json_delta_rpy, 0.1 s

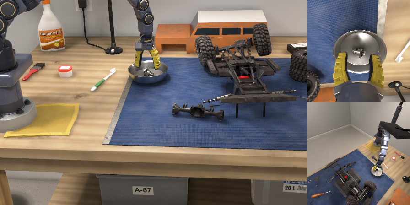R 408 306 66, 0 0 -100, -97 23 0, 51. Camera 639 -1210 712, -12 88 -46, 99 12 -4

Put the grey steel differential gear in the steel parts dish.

{"arm": {"position": {"x": 0.4, "y": -0.4, "z": 11.6}, "grip": 0.57}}
